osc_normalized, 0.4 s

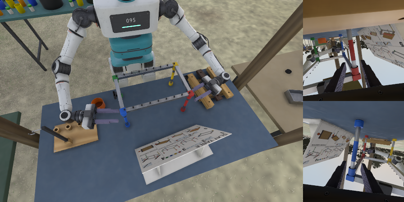R 529 -176 144, 22 98 -1, -98 22 0, 46. L 507 282 145, 31 -95 0, 95 31 0, 46. Base. Camera 880 -90 854, -48 15 -86, 25 97 3

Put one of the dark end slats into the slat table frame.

[-0.022, -0.012, 0.088, -0.137, 0.027, 0.099, 0.28, -0.157, 0.042, -0.019, 0.104, 0.039, -0.132, 0.14, 0.000, 0.000, 0.000]
